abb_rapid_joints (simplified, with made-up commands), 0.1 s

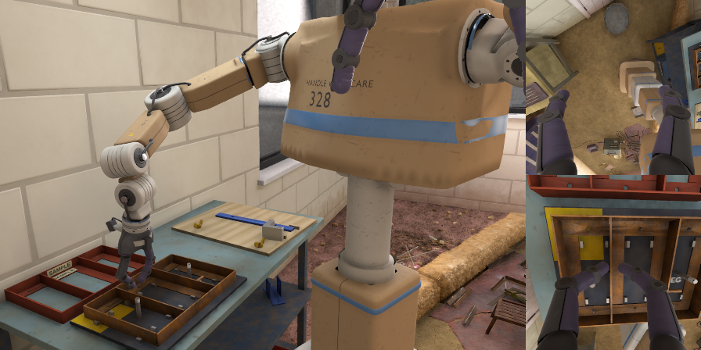R joints 66 32 -97 67 -70 -21 -75, 401 -359 920, 0 -20 -98, -94 -34 7, 12, tips 0 -15 145, 0 15 146. L joints 145 16 -146 70 -84 59 -151, 425 330 1387, 0 0 -100, 0 -100 0, 126, tips 0 75 146, 0 -74 147. Torso joints 712. Base. Camera 703 485 1391, -61 -75 -25, -77 64 -1
T_ROB_R: MoveAbsJ [65.7,31.9,-97.5,67.3,-69.5,-20.6,-74.7], v10, fine, tool0;
T_ROB_R: g_MoveTo 12.5;
T_ROB_R: Set_thumb [0.0,-14.6,145.2];
T_ROB_R: Set_index [0.0,14.5,146.0];
T_ROB_L: MoveAbsJ [145.3,16.1,-145.8,69.7,-84.3,59.1,-150.8], v10, fine, tool0;
T_ROB_L: g_MoveTo 126.1;
T_ROB_L: Set_thumb [0.0,74.6,146.0];
T_ROB_L: Set_index [0.0,-74.1,146.5];
Set_torso [712.0];
Set_base [0.0,0.0,0.0];

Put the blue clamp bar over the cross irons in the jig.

T_ROB_R: MoveAbsJ [65.6,40.0,-95.6,82.1,-71.0,-28.3,-63.4], v600, fine, tool0;
T_ROB_R: g_MoveTo 38.4;
T_ROB_R: Set_thumb [0.0,-28.0,145.9];
T_ROB_R: Set_index [0.0,27.4,146.0];
T_ROB_L: MoveAbsJ [145.3,16.1,-145.8,69.7,-84.3,59.0,-150.8], v10, fine, tool0;
Set_base [0.1,0.1,0.0];
